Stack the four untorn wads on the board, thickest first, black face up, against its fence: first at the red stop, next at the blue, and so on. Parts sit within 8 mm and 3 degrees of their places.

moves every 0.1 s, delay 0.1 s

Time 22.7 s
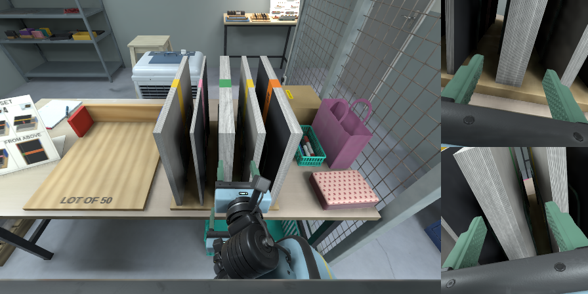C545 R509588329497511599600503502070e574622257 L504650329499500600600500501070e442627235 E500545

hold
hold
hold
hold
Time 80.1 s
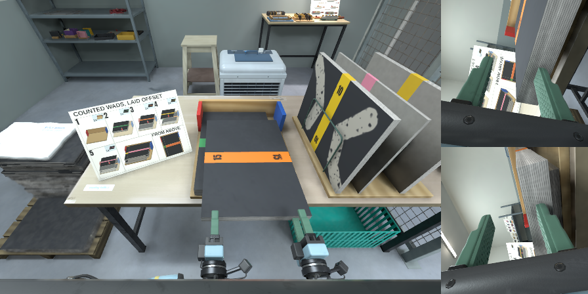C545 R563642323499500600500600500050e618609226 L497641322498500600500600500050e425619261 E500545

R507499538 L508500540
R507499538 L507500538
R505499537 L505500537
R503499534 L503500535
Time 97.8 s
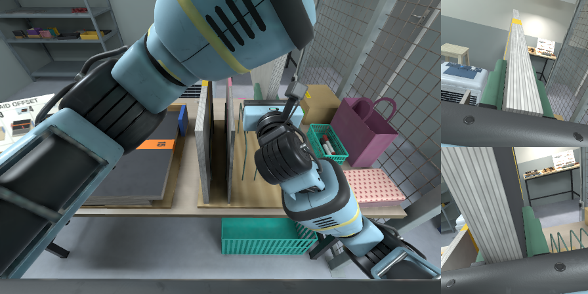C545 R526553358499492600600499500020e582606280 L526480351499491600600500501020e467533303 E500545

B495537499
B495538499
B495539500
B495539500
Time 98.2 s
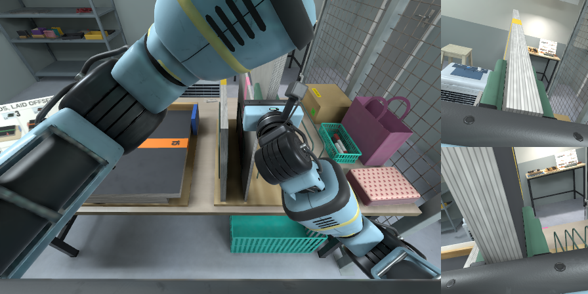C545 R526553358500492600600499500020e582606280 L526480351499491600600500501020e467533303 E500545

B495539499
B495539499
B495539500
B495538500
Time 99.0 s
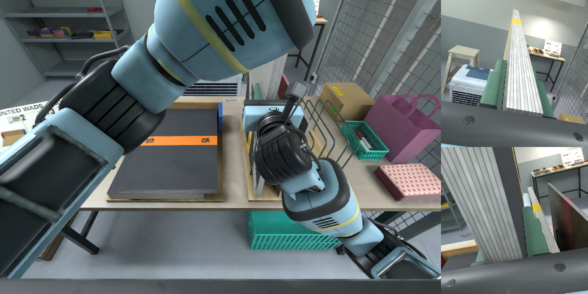C545 R526553358499492600600499500020e583606280 L526480351499491600600500501020e467533303 E500545

B496532500
B496529500
B496527500
B497525500
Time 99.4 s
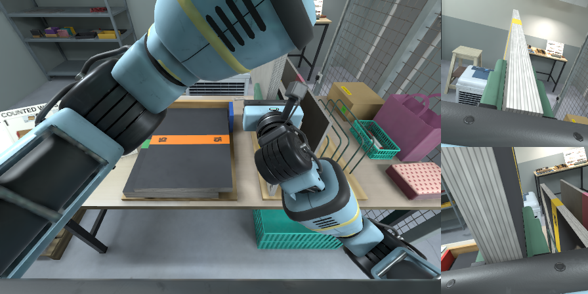C545 R526553358499493600600499501020e584606280 L526480351499491600600500501020e469533303 E500545

L503497490502501500500 B497522499
B498519499
B498517500
B498514500
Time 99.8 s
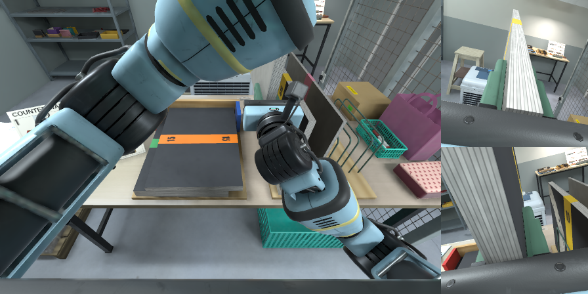C545 R526553358499492600600499501020e584606280 L526480351499491600600500501020e468533303 E500545

L502497491 B498511500
B499507500
B500504500
hold
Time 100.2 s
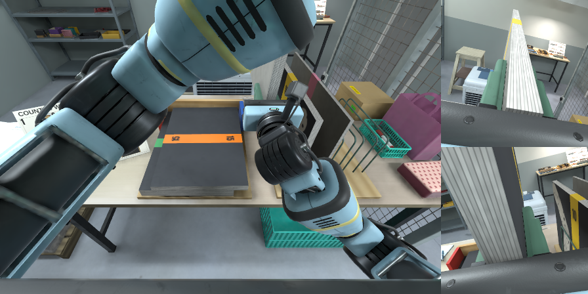C545 R526553358499492600600499501020e583606280 L526480351499491600600500501020e468533303 E500545

hold
hold
hold
hold
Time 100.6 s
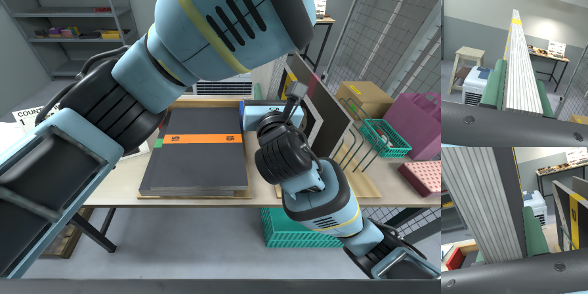C545 R526553358499492600600499500020e582606280 L526480351499491600600500501020e467533303 E500545

hold
hold
R501501498502500500500 L501505493501500500500
R501504498503500501500 L502512488502501500500
R501512497 L501521485
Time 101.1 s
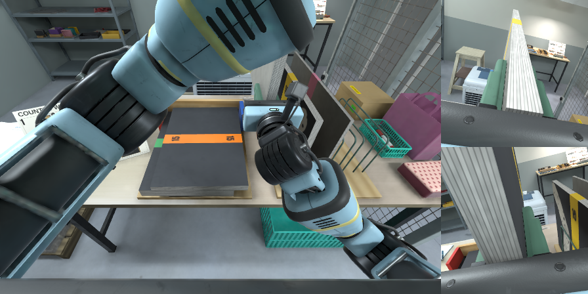C545 R526555358499493600600499501020e583606279 L526481351499492600600500501020e467534303 E500545

R500517496 L501526483
R498529490501500501500 L499538483500500500500
R496536486 L496545481499500500500
R495538482500499500500 L495547478499500499500
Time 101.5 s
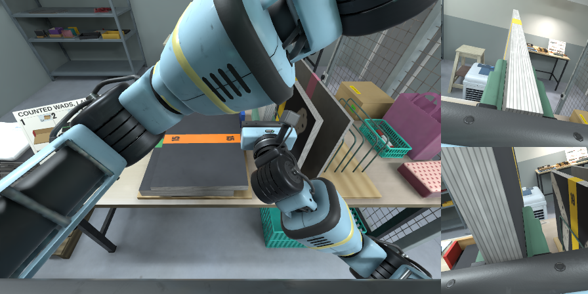C545 R525570354499493600600500501020e586614267 L526497347499492600600501501020e463547305 E500545

R495538480500500500500 L494547476499501499500
R494538478499500501500 L494548474499501500500
R494537478499500501500 L494547474499501500500
R494538479499499501500 L494548475499500500500
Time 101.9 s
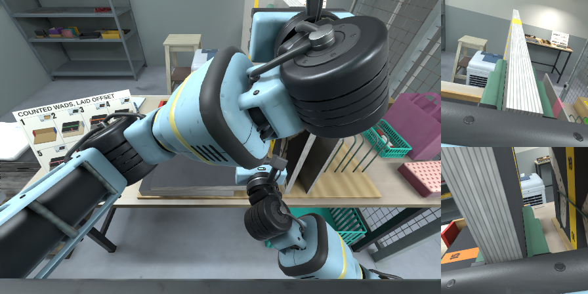C545 R523589345500495600600499500020e587619256 L523515341499494600600500501020e460557305 E500545

R495539482499499501500 L495549476499500500500e493535493
R496539485 L496550478499501500500e495547486
R497539488500500501500 L496550481e497557479
R498536494500500501500 L497546485500501500500e496556475
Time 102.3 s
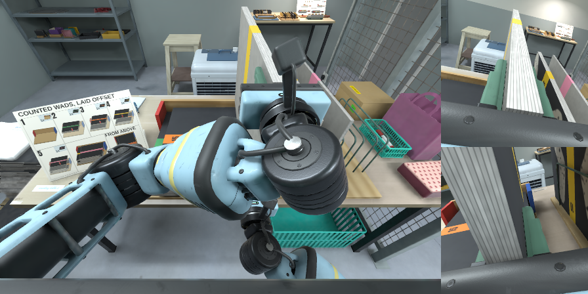C545 R520610336499498600600500501020e588623244 L521537334498498600600500502020e457572301 E500545

R498530499500500501500 L499540489e496548474
R500520503 L500530491501501499500e496537476
R500516503501500500500 L499524493e495530478
R499510502500500499500 L495517496501501498500e494524481
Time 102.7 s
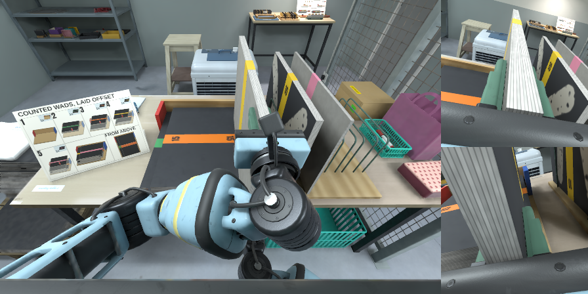C545 R520629332499499600600499501020e587624238 L520556332499500600600500501020e455596289 E500545

R498507501500500497500 L490511498501500496500e491517487
R498502501501499495500 L484505498501500494500e485512493
R496501500500500493500 L477503500501500492500
R495499500500500490500 L468503502500501489500
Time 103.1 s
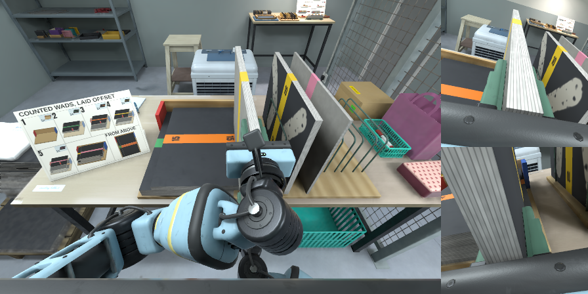C545 R519634333499500600600493501020e586624240 L515561333498500600600493502020e449602286 E500545

R493499500500500487500 L461505502500500486500
R492500500500499485500 L455509502500500484500
R492500500500500484500 L452513502500500483500
R491501500500500483500e496500507 L450517502500500482500
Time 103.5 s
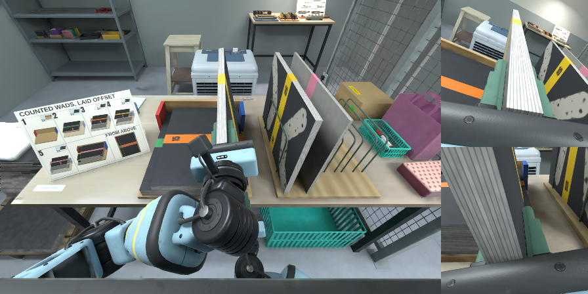C545 R517634333499500600597475501020e585624241 L500562333499500600597476501020e437607282 E500545

R491501500500500483500 L451520502500500482500
R491502500500500483500 L453524502500500482500
R491503500500500483500 L455527501500500482500
R491504500500500483500 L458530501500500482500
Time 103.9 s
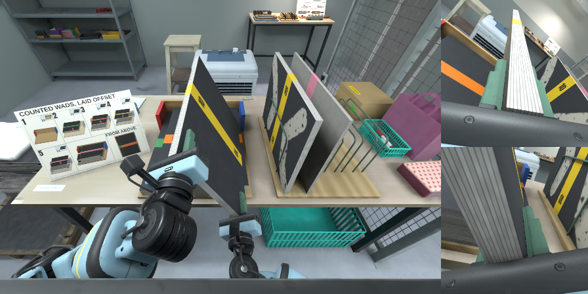C545 R514634333499500600586449500020e583624244 L478571333499500600586450501020e414612268 E500545

R491504500500500484500 L460532501500500482500
R491505500500500484500 L463535501500500482500
R491506500500499484500 L466538501500501482500
R491506500500499484500 L469540501500501482500
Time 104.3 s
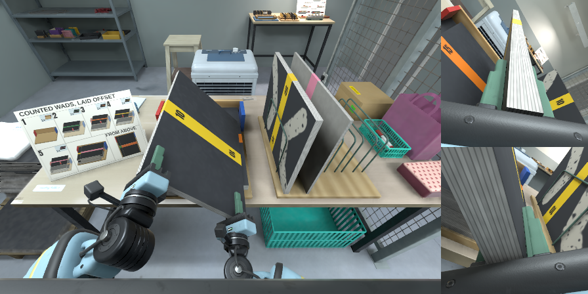C545 R511636333499500600568427500020e581624245 L458585332499499600569428501020e393610248 E500545

R492507500500499484500 L472542501500501483500e477489469
R492507500500499484500 L476543501500501483500e485491474
R492508500500499484500 L478545500500501483500e492495476
R493509500500499485500 L482546500500500483500e499500479
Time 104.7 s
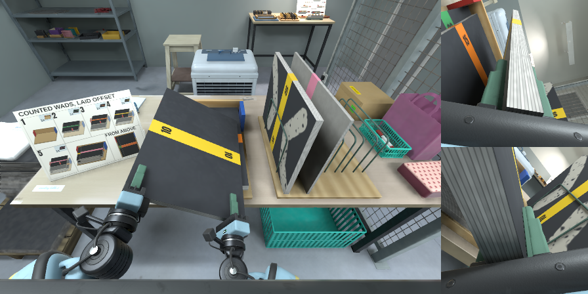C545 R509638332500500600545411500020e579625246 L444604332499499600546411500020e382605232 E500545

R493509500500499485500 L485547500500500483500
R493509500500499485500 L490546500500501484500
R494510500500499486500 L492545500500501485500
R495509500500499489500 L496538500500500487500
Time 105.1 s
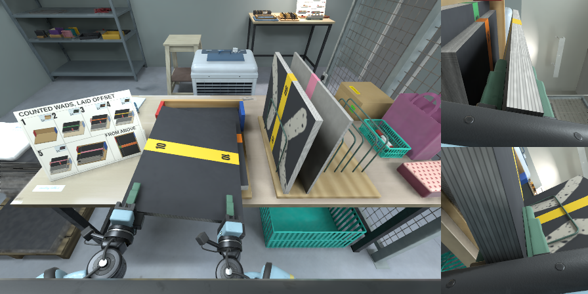C545 R506641332500500600515401500020e576625248 L435628332499500600516401500020e384608224 E500545

R495508500500499491500 L499530500500500490500
R496507500500499494500 L501522500500500493500
R496506500500499497520 L502514500500500495520
R496505500500499500500 L502505500
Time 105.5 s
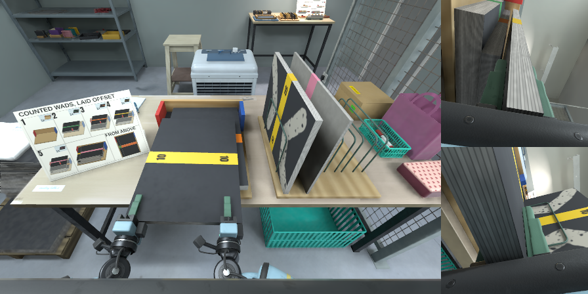C545 R506643332500500600500400500020e576625248 L433641332499500600501400500020e388611223 E500545

hold
hold
R501500498 L500500498
R501500490 L502500490
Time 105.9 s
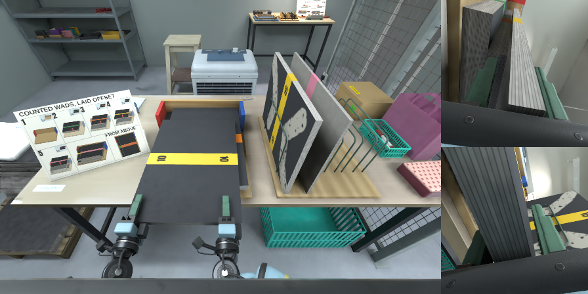C545 R505644332499500600500400500040e575625248 L434642332499500600500400500040e388611223 E500545

R501500480 L505500481
R500500469 L507500471e495496486
R500500461 L509499463e494494482
R500500459 L509499461
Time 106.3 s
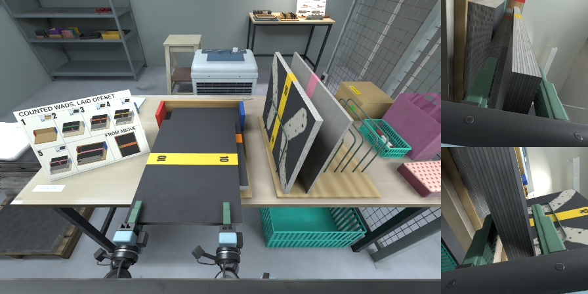C545 R505644324499500600500400500040e577625243 L436642325499500600500400500040e387610219 E500545

R500498462e506501486 L508498464
R499496470e508497507 L507496472
R499491480e508493531 L505492481
R500487489e505487551 L502487489
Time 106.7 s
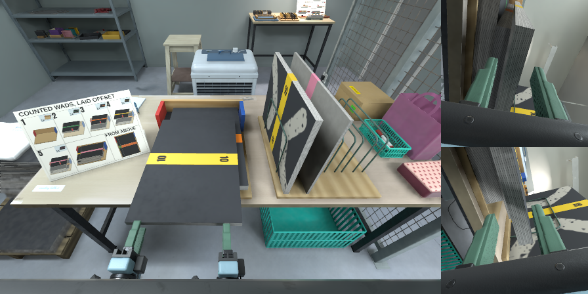C545 R505642307498500600500400500040e581625243 L440641309499500600500400500040e385607210 E500545

R501486494e501485551 L501486494
R501490499e499489532 L500489498
R500497500e499496511
hold
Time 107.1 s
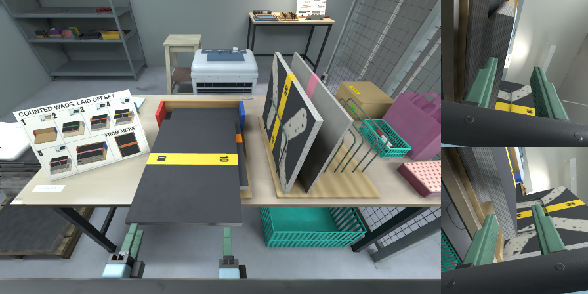C545 R505638304498499600500400499040e581621256 L440637306499500600500400500040e384605209 E500545

hold
hold
hold
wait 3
R499498509 L500499507
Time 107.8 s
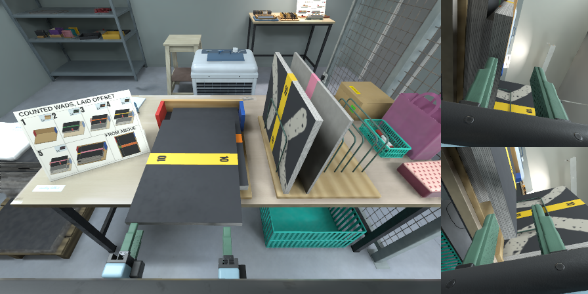C545 R505638304499499600500400499040e581621257 L440636306499500600500400500040e384605209 E500545

R499496518 L500499515
R500497523 L499499520
R500499525 L500500523
R498499529 L499500527
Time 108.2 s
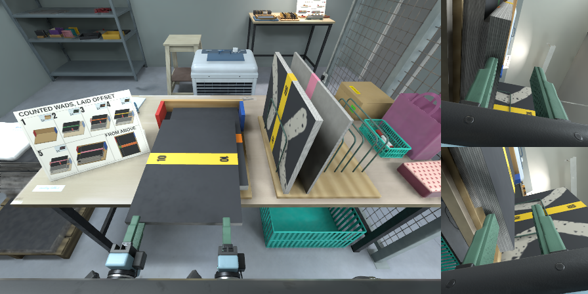C545 R505637312499499600500400499040e581620260 L440636312499500600500400500040e385607211 E500545

R497499535 L497500534
R494499539 L495500537
R492499538 L493500537
R492500537e489492519 L493500536
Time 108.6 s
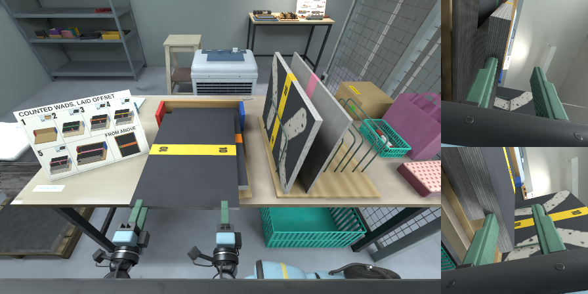C545 R503637328499500600500400500040e578617266 L438636328499500600500400500040e388610221 E500545

R492500536 L493500536
R494500534 L495500534
R497499531 L498500531e506503522
R499499526 L500500525
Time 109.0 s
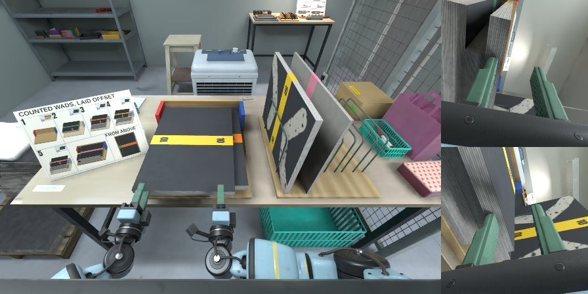C545 R500637342499500600500400500040e574614273 L435636342499500600500400500040e390612230 E500545

R500500519 L500500519
R500500514 L500500514
R500500512 L500500511
R499500510 L499500510
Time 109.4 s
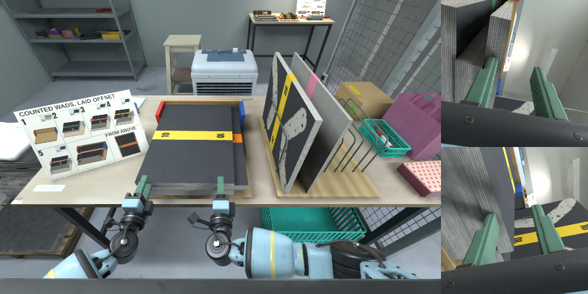C545 R500637348499500600500400500040e572612275 L435636348499500600500400500040e391613234 E500545

hold
hold
R499500500500499501500 L500498500501499501500
R500501491501499503500 L502495490501499503500
